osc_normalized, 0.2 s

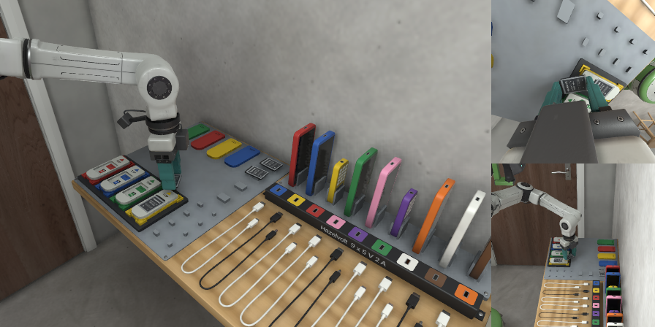R 732 137 51, 0 -5 -100, -77 -64 3, 49. Base. Camera 364 -412 544, 61 54 -58, 67 -74 2

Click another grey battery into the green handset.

[-0.140, 0.101, 0.000, -0.012, -0.004, -0.210, 0.04, 0.000, 0.000, 0.000]
